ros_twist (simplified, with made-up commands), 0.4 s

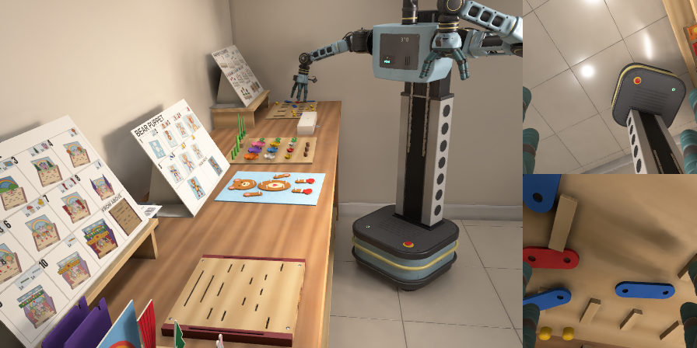R 54 -725 827, 26 -7 -96, 39 92 4, 112, tips 19 -66 131, 19 66 131, -19 66 131, -19 -66 131. L 341 355 1086, 0 0 -100, 24 -97 0, 112, tips 19 66 131, 19 -66 131, -19 -66 131, -19 66 131. Base. Camera 1678 1171 1343, -53 -76 -37, -80 59 -7

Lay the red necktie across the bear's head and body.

right_twist: {linear: {x: 0.007, y: -0.003, z: -0.026}, angular: {x: -0.01, y: -0.01, z: 0.02}}
right_gripper: {position: 0.111}
right_thumb: {thumb_x: 0.000, thumb_y: 0.000, thumb_z: 0.000}
right_index: {index_x: 0.000, index_y: 0.000, index_z: 0.000}
right_middle: {middle_x: 0.000, middle_y: 0.000, middle_z: 0.000}
right_ring: {ring_x: 0.000, ring_y: 0.000, ring_z: 0.000}
left_twist: {linear: {x: 0.000, y: -0.001, z: 0.000}, angular: {x: 0.00, y: 0.00, z: 0.00}}
left_gripper: {position: 0.112}
left_thumb: {thumb_x: 0.000, thumb_y: 0.000, thumb_z: 0.000}
left_index: {index_x: 0.000, index_y: 0.000, index_z: 0.000}
left_middle: {middle_x: 0.000, middle_y: 0.000, middle_z: 0.000}
left_ring: {ring_x: 0.000, ring_y: 0.000, ring_z: 0.000}
cmd_vel: {linear: {x: 0.000, y: 0.000}, angular: {z: 0.000}}
